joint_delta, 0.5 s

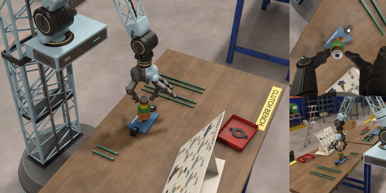R joints 2 24 2 128 -1 28 -45, 562 1 147, 1 0 -100, 69 73 1, 45, tips 0 -35 176, 30 124 158, 0 33 178, -30 125 157. Torso joints 607. Base. Camera 1298 -1072 1256, -43 63 -65, 82 58 1

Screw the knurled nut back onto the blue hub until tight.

R640511658497382516040499t500500500i500501500m500500500r500499500 B500500500
